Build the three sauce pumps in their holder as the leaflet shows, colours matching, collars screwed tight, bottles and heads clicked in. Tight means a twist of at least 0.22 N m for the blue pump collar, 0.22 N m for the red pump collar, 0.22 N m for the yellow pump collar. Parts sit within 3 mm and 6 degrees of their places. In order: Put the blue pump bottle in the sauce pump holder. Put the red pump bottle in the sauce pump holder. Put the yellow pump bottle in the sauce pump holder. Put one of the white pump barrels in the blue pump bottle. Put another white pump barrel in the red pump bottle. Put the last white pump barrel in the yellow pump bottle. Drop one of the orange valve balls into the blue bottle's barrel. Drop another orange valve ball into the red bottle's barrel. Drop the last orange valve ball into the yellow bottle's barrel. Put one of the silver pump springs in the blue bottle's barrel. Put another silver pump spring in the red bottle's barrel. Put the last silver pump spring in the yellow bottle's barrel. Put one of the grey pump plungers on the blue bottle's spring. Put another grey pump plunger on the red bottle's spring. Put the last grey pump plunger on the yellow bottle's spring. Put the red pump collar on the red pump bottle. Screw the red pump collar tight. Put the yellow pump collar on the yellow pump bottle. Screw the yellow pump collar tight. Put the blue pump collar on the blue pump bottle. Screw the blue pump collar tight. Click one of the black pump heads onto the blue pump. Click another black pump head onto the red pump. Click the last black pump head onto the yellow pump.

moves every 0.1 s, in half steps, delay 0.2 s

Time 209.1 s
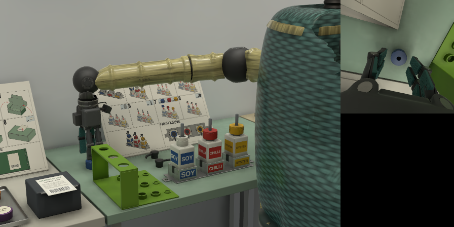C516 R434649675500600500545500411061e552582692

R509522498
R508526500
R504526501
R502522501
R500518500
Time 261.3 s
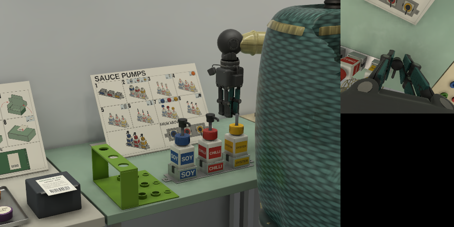C516 R548623707499600501582500557025e667573717

R491460423498508499500e469484506
R491482431498506499500e473498507
R493496446498506499500
R495500461
R498502479
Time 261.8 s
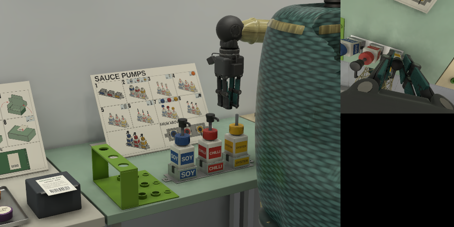C516 R545612686499600501586500551025e660566719

R498500491
hold
hold
hold
hold
hold
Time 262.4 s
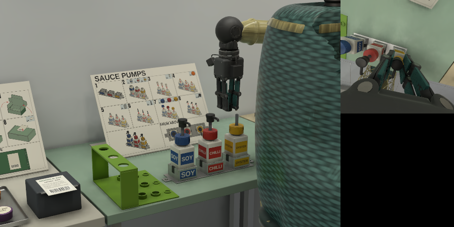C516 R545612682500600500587500550025e658566719

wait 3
R516500488500502500500
R529502477
R530500475
R524498482
R513500489
R504504495
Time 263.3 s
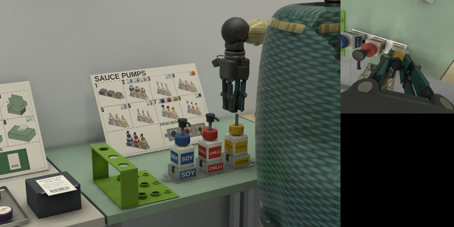C516 R549612678499600500587500549025e662566719

R501504498
R498504499
R498504499
R500506500
R500508500
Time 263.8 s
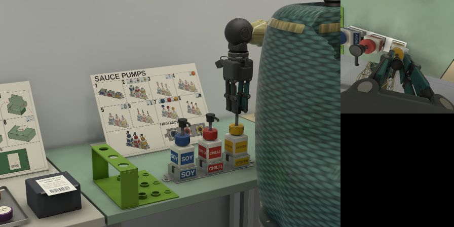C516 R551613677500600500587500549025e663566718

R500508500
hold
hold
R499508498
R499512498
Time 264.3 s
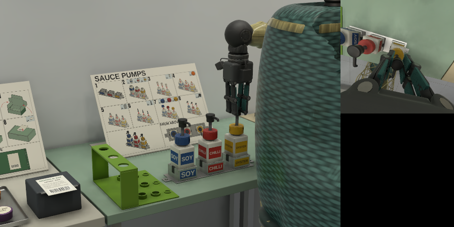C516 R551615677500600500587500549025e663566718

R500510500e496514499
Re499508502
hold
hold
R500514500
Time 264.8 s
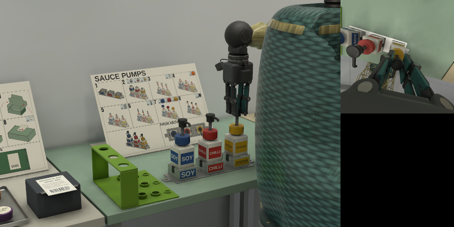C516 R551615677500600500587500549025e663567718

R500520500
R500526500
R500524500
R500526500
hold
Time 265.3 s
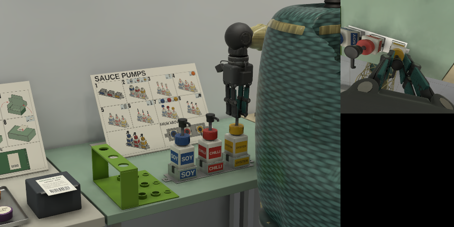C516 R551616677499600500587500549025e663568718

hold
R500516500
R500506500
R500498500e498502499
R500490500e498498501
R498488499502500501500e497494503
Re497498503
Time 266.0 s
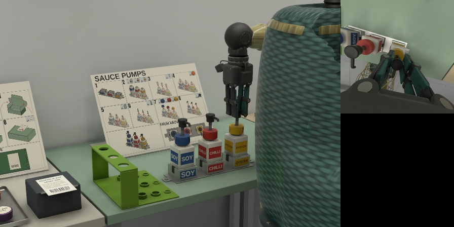C516 R551616677500600500587500549024e663568718

hold
hold
R501500498
R501504498
R500506500
R500504500500500500521
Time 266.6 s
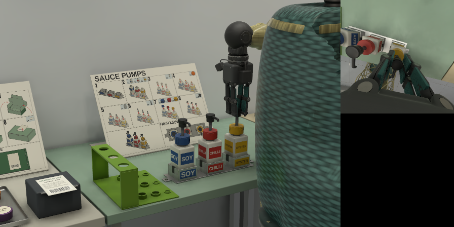C516 R551616677499600501587500549025e663567718

hold
hold
hold
R498498499
R498484499
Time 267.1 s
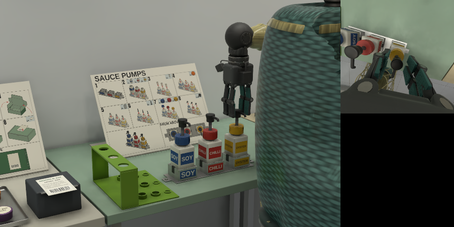C516 R551616677499600501587500549046e663568718

R499466498500500500505
R491446495e487476502
R479434494499500498521e471468506
R459432490e447466510
R442434485500500500508
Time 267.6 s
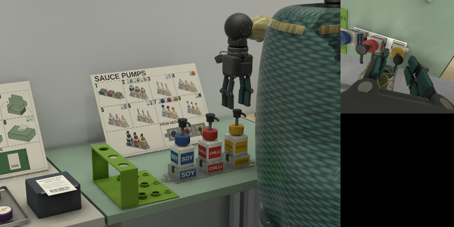C516 R550607677499600501587500549054e662564719

R438446484
R446456485
R462468489
R474478495
R488488497
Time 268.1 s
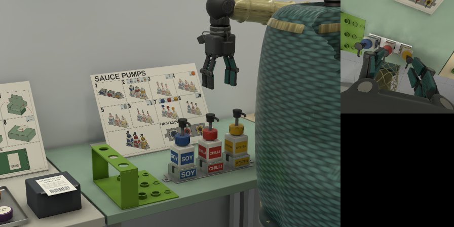C516 R536592673500600500587500549070e645554721

R496496499
R498500499
hold
hold
hold
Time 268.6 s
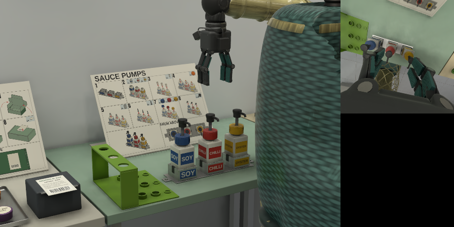C516 R533590673500600500587500549070e641552721

hold
hold
hold
R500500500
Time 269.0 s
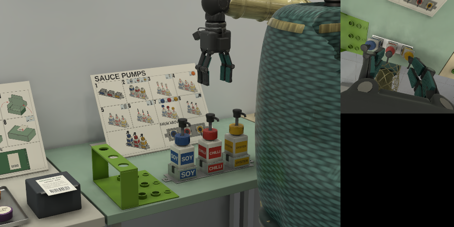C516 R533590673500600500587500549070e641552721

hold
hold
hold
hold
hold
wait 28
done
